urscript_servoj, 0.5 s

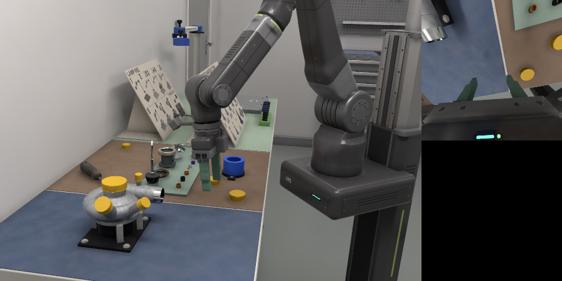R joints -7 36 101 9 46 -135, 465 7 92, -7 10 -99, -70 -71 -2, 66. Torso joints 482. Camera 890 879 507, -41 -86 -30, -90 43 2
servoj([-0.1158, 0.6333, 1.7606, 0.1530, 0.8112, -2.3564])
rq_move(102)
set_torso([0.482])

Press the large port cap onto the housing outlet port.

servoj([0.0936, 0.7082, 1.8305, 0.2307, 0.9394, -2.7774])
